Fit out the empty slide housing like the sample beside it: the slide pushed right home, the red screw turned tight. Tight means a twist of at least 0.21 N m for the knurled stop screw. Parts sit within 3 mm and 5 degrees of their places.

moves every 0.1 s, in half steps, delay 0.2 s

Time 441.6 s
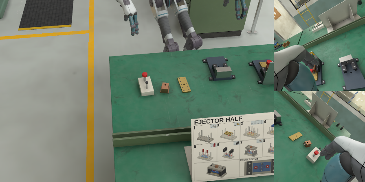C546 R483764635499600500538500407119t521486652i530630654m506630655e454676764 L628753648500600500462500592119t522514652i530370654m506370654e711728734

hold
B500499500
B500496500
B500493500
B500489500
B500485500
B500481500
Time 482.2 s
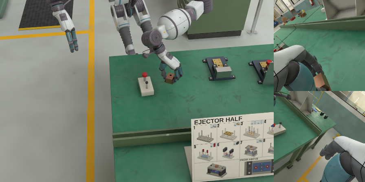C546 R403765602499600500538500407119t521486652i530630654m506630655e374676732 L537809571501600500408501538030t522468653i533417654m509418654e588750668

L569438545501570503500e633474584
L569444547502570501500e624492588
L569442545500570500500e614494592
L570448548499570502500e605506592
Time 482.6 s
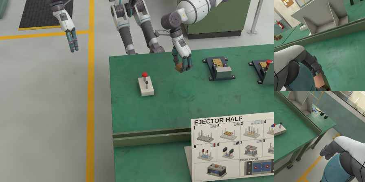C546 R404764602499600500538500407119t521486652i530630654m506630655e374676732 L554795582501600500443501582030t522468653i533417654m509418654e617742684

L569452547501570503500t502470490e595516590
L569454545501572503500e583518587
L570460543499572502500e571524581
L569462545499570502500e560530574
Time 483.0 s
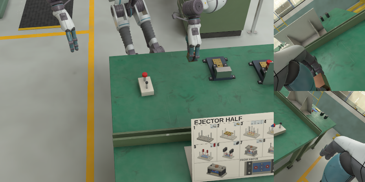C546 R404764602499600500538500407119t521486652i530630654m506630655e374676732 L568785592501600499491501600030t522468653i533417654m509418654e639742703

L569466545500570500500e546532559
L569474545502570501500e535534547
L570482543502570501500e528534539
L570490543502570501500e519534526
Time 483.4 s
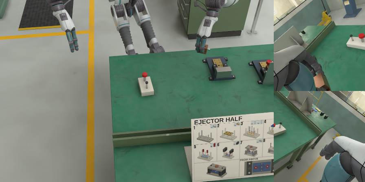C546 R404764602499600500538500407119t521486652i530630654m506630655e374676732 L583778602501600499541501591030t522468653i533417654m509418655e652748718

L569500545500570500500e514538517
L569512545500570500500e507536508
L568536544502570501500e504538502
L563550540502568501500e500536500
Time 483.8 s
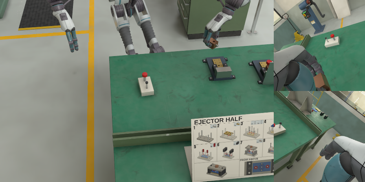C546 R404764602499600499538500407119t521486652i530630654m506630655e375676732 L596777610500600498577501564030t522468653i533417654m509418655e657755725

L555580534503556499500e500544496
L541592526501544498500e501546503
L527602519503530499500e501544503
L516596512503518499500e500540504
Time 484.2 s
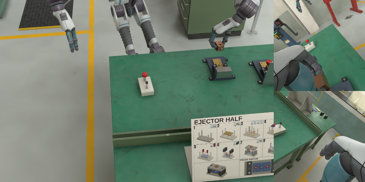C546 R404764602499600500538500407119t521486652i530630654m506630655e375676732 L610791619499600498598501519030t522468653i533417654m509418655e658764726

L508582506501508498500e500534504
L503558503500504500500e501526507
L499530502t501471490m500516493e501510503
Le500502500
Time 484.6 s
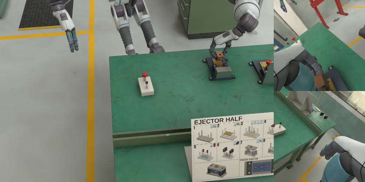C546 R404764602499600500538500407119t521486652i530630654m506630655e375676732 L613811622499600498600501507030t522468653i533417654m509418655e658773727

hold
hold
hold
hold
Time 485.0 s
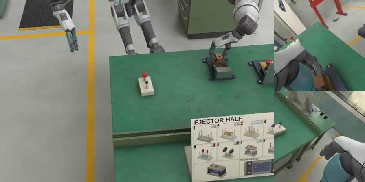C546 R404764602499600500538500407119t521486652i530630654m506630655e375676732 L613814622499600499600501506030t521468653i533418654m510418654e658775727

L499506497498496499500
L496516494498494499500
L496514494
L499504493
L502498492
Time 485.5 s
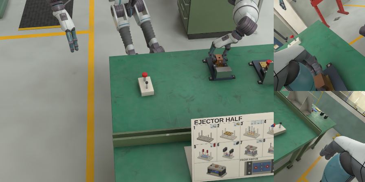C546 R404764602499600500538500407119t521486652i530630654m506630655e375676732 L613816621499600498600501509030t521468653i533418654m510418654e658776727

L502498492
L500498491498498499500
L501498489
L501498489t503470491
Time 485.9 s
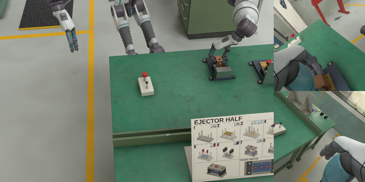C546 R404764602499600500538500407119t521486652i530630654m506630655e375676732 L613817619499600498600501509030t521468653i533418654m510418654e657777726

L501500489500500500500t502477494i499511497m499512495
Lt500492498i500504499m499504498
L501498498t499500500i499500500m499500500
Lt500501500i500499500m500499500
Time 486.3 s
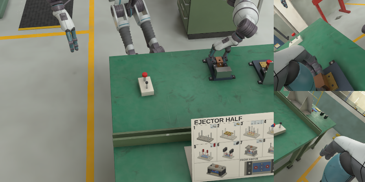C546 R404764602499600500538500407119t521486652i530630654m506630655e375676732 L613817617499600498600501510030t521468653i533418654m510418654e656777724

L500498504
L500500520t500500499i500499500m501500500
L498500537t500502500i500497500m500498500
L497500545t500506500i500493500m500492500e520496538
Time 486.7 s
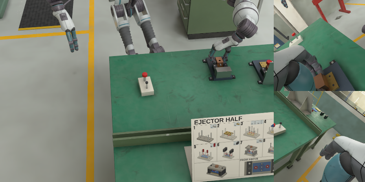C546 R404764602499600500538500407119t521486652i530630654m506630655e375676732 L613817617500600498600501510034t521471653i534416655m510416655e656777724

L498500543m499491499
L506500534t501503501m499495500
L518502524
L532502512m500501500
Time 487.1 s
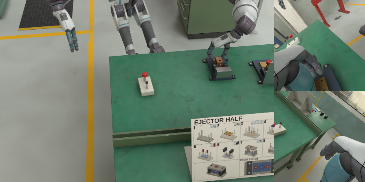C546 R404764602499600500538500407119t521486652i530630654m506630655e375676732 L613817626500600497600500510045t521475653i534410655m510409654e660776732

L538502504m500501500
L531500495
L517500486
L507500479
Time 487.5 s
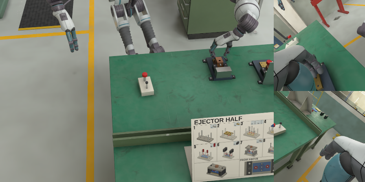C546 R404764602499600500538500407119t521486652i530630654m506630655e375676732 L618817629500600497600501510047t522476654i534409655m509408654e662777736

L502500472
L504500467e487492470
L503500464e486488467
L503500464m499502500
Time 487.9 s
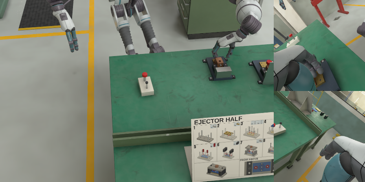C546 R404764602499600500538500407119t521486652i530630654m506630655e375676732 L621817625499600498600501509047t522476654i534409655m510408655e660777732

L503500466
L502500472
L503500479
L501500487
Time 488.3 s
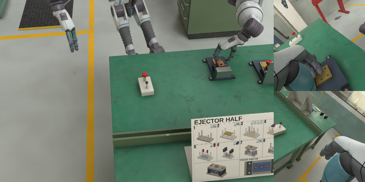C546 R404764602499600500538500407119t521486652i530630654m506630655e375676732 L621817618499600498600501509047t522476654i534409655m509409655e657776726

L502500492m499501499
hold
hold
Lm499500500
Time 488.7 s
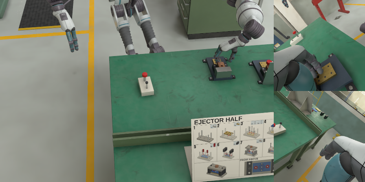C546 R404764602499600500538500407119t521486652i530630654m506630655e375676732 L622817615499600498600501509046t522476654i534409655m510409655e656776723

hold
L499498497
L498496504m498500500
L498490508
L499472506
L497450503m499499500
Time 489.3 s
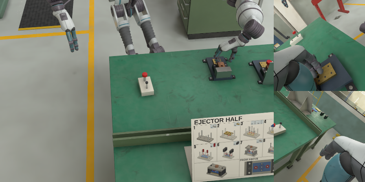C546 R404764602499600500538500407119t521486652i530630654m506630655e375676732 L622817616500600498600501509046t522476654i534409655m509409654e656776723

L491428500500496500500m501499500e500466496
L484412497502492501500e498456490
L473402492500486500500m501500500e497454492
L461404489500482500500e495458491
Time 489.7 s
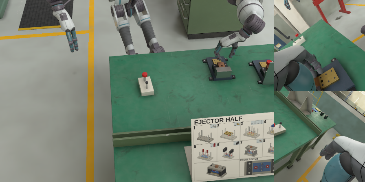C546 R404764602499600500538500407119t521486652i530630654m506630655e375676732 L621807616500600498599501510047t522476654i534409655m508409654e656772724

L447410486499476502500e496460494
L433422482501470503500e494466493
L421436477502462501500e493466492
L411450474500458500500e493466492
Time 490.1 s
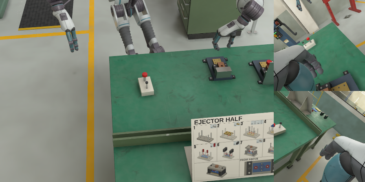C546 R404764602499600500538500407119t521486652i530630654m506630655e375676732 L613787614500600498597501524047t522476654i534409655m509408654e656762722

L403466473499456502500e492470490
L401478472499454502500e489470486
L399490471499452502500e486474483
L397498470499452502500e481470478
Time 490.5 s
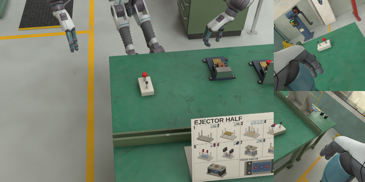C546 R404764602499600500538500407119t521486652i530630654m506630655e375676731 L595775609500600499586500551047t522476654i534409655m509409654e653755719

L396508472499452502500e477468474
L396512472499452502500e469464466
L399520471497452501500
L399526471498452499500
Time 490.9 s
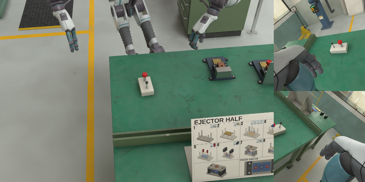C546 R404764602499600500538500407119t521486652i530630654m506630655e375676732 L576774603500600500566500575047t522476654i534409655m509409654e649748714

L399528471500452500500e443466443
L399532471500454500500e434466439
L402536470498454499500e425470434
L403538471498454499500
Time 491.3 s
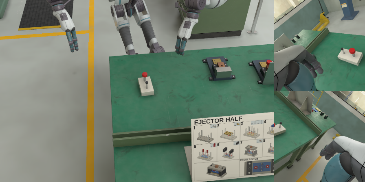C546 R404764602499600500538500407119t521486652i530630654m506630655e375676732 L552779596500600500532500595047t522476654i534409655m509409654e639740703

L403540471498454499500
L404546473501454498500e402492431
L405548472501456498500e394492433
L407550472499456497500e388496437
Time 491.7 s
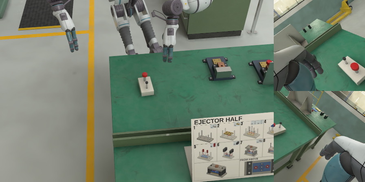C546 R404764602499600500538500407119t521486652i530630654m506630655e375676732 L531786590499600500498500600047t522476654i534409655m509409654e622736689

L412550475499458497500e388508442
L422548477499464497500e397518450
L441544484498472499500e421516466
L463536490498482499500
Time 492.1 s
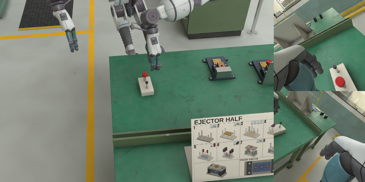C546 R404764602499600500538500407119t521486652i530630654m506630655e375676732 L512796584499600500467499594047t522476654i534409655m509409654e599736675

L483518494
L495504497500498500500
hold
hold
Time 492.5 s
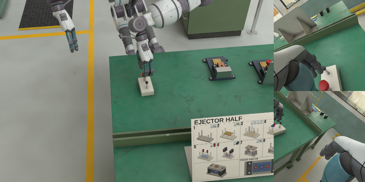C546 R403764602499600500538500407119t521486652i530630654m506630655e375677732 L502803582500600500454500589047t522476654i534409655m509409654e586739670

L503514499
L505526498
L505530498
L503524499
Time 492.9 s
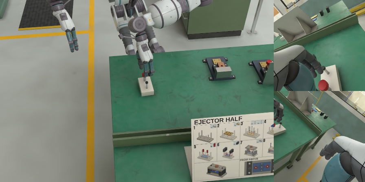C546 R404764602499600500538500407119t521486652i530630654m506630655e375677732 L503804582500600500453500588047t522476654i534409655m509409654e586739670

L500514500
hold
hold
hold
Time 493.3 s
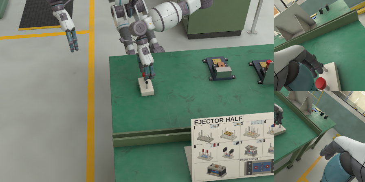C546 R404764602499600500538500407119t521486652i530630654m506630655e375677732 L503809581500600500453500588047t522476654i534409655m509409654e587742669

L500502500t500495500i500504500m500503500
Lt500492500i500507500m500507500
Lt500489500i500510500m500509500
Lt500489500i500511500m500511500
Lt500489500i500511500m500511500
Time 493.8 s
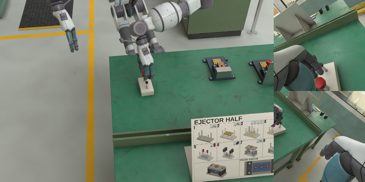C546 R404764602499600500538500407119t521486652i530630654m506630655e375677732 L503809581500600500453500588036t522470654i534414655m509413654e587743669

Lt500496500i500506500m500505500
Lt500493498i499503499m500501499
Lt502480493i498507497m500506496
Lt503470489i498513495m499511494
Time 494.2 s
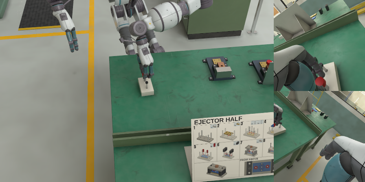C546 R404764602499600500538500407119t521486652i530630654m506630655e375677732 L503809581500600500453500588022t521465655i534423655m509422655e587742669

Lt504469488i498516494m499514494
L500496500
L500492500i497517494m500514494
L500486500
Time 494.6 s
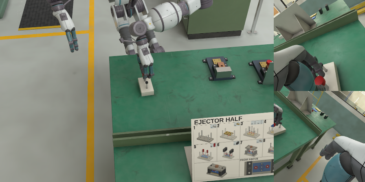C546 R404764602499600500538500407119t521486652i530630654m506630655e375677732 L503809581500600500453500588019t521461653i535422655m508421654e587743669

L500480500
L500474500e497482503
L500468500e496474505
L500472500e497482503
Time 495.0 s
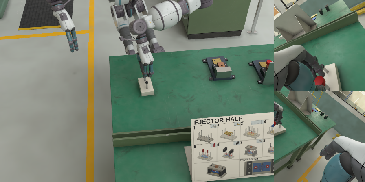C546 R404764602499600500538500407119t521486652i530630654m506630655e375677732 L503806581500600500453500588019t521461653i535422655m509421654e587741669

L500486500
L500498500
hold
hold
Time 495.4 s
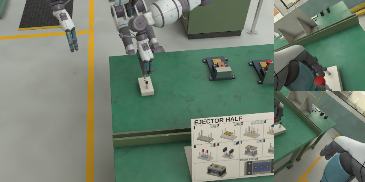C546 R404764602499600500538500407119t521486652i530630654m506630655e375676732 L503801581500600500453500588019t521461653i535422655m509421654e586738670

L519484507500494500500
L542470513500488500500
L566458519500482500500e539474520
L581456524501476498500t505470489e547466528
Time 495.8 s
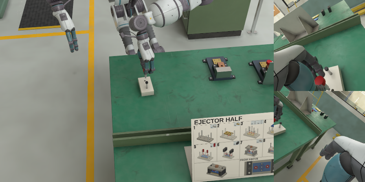C546 R403764602499600500538500407119t521486652i530630654m506630655e375677732 L506800582500600500451500587019t521461653i535422655m509421654e587738670

L591454527501474498500e552470531
L596456527501472498500e551470532
L597458527501472498500e550470534
L597460527501472498500
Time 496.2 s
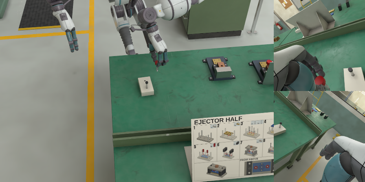C546 R404764602499600500538500407119t521486652i530630654m506630655e375677732 L523790587500600500437500577019t521461653i535422655m509421654e597732676

L597462529501472498500
L598464530501470498500e549478538
L599468528501470498500e547482537
L599470528501470498500e548484540
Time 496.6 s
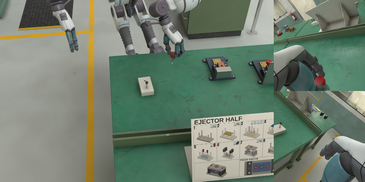C546 R404764602499600500538500407119t521486652i530630654m506630655e375677732 L544782593501600499422501563019t521461653i535422655m509421654e609727684

L601476529501470498500e546488539
L603480530501470498500e545488541
L603484530501470498500
L603488530499470497500
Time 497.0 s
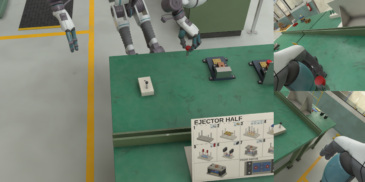C546 R404764602499600500538500407119t521486652i530630654m506630655e375677732 L565776600501600499410502544019t521461653i535422655m509421654e620724692

L603498530499470497500e544506538
L603508530501470498500t506470489i496518494m499514494e536490541
L599522528501472498500e531480543
L596532527499472497500e532496537
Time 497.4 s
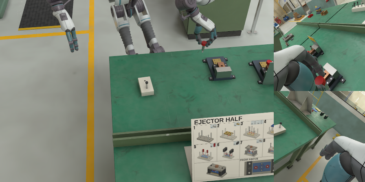C546 R404764602499600500538500407119t521486652i530630654m506630655e375677732 L587775606502600499403503523019t521461653i535422655m509421654e630724701

L585554526501474498500e534520527
L572574520501478498500e532536517
L551586513501486498500e526540510
L533588509500492500500e519540502
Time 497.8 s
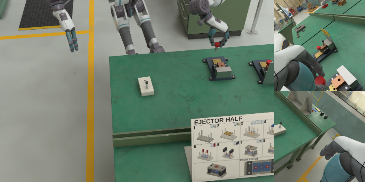C546 R403764602499600499538500407119t521486652i530630654m506630655e375677732 L606784612503600499400503504019t523461653i534421655m509422654e637724709

L515574505498496499500
L505554503
L500530500
hold
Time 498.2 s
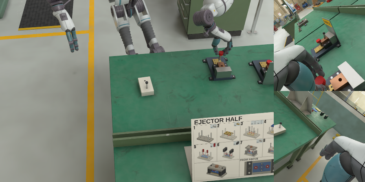C546 R404764602499600500538500407119t521486652i530630654m506630655e375677732 L613801614504600499400504498019t523461653i534421655m509422654e642732710

hold
L499498502
L500500500
L500504496
L500508491498500499500
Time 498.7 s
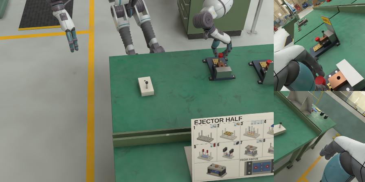C546 R404764602499600500538500407119t521486652i530630654m506630655e375677732 L613803614504600499400504498019t523461653i534421655m509422654e643735710

L502510492
L502510496
L500512500t504470489m499513495
L500514500
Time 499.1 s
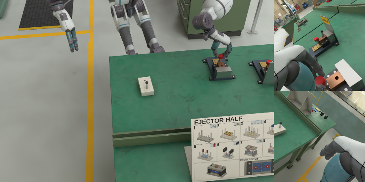C546 R404764602499600500538500407119t521486652i530630654m506630655e375677732 L613805612504600498400504498019t523461653i534421655m509422654e642735709

L500516500
L500514500
L500510500
hold
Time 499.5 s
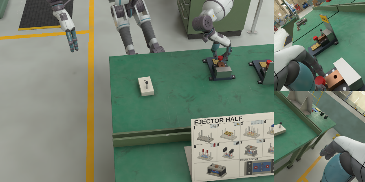C546 R404764602499600500538500407119t521486652i530630654m506630655e375677732 L613808612504600498400504498019t522461653i534421655m508422654e642737709

hold
L502504501500516500500t503471489e506490511
L502504501502536501500
L502504501504566502500t504472489m500512495
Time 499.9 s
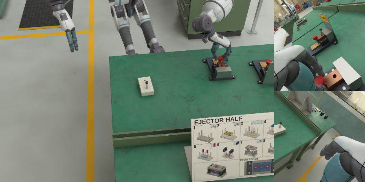C546 R404764602499600500538500407119t521486652i530630654m506630655e375677732 L613809612505600498400505499019t522461653i534421655m508422654e642738708

L504504500506594501500e554504578
L504504500504608502500
L504502500504608502500e560520598
L504502500501602503500e549520589
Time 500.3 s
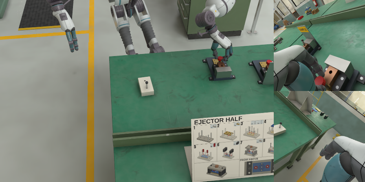C546 R404764602499600499538500407119t521486652i530630654m506630655e375677732 L613809612504600499414504551019t522462653i534422655m508423654e649736719

L503502499501594503500t503469489e537510577
L503502499501586503500
L503502497501576503500e519516540
L503502497501570503500
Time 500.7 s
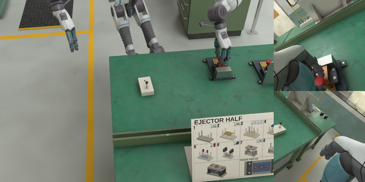C546 R404764602499600500538500407119t521486652i530630654m506630655e375677732 L613809612503600500468501595019t522462653i533423655m508423653e659739736

L505502498501564503500t502481495i499510497m500506498
L504502495500554504500t500497500i500502500m500501500
L504502495500538504500t500500499i500499500m500499500
L503502497t500500499
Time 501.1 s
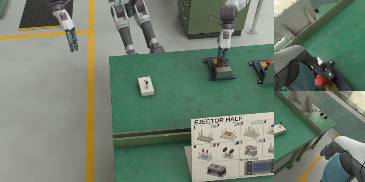C546 R403764602499600500538500407119t521486652i530630654m506630655e375677732 L614809612501600500517500599020t522463653i534423655m508423654e663743742

Li499499500m500498500
L501500498500502500500t499499500i499499500m500498500
Lt499502500i500496500m500495500e498492499
Lt499506500i500491500m500492501
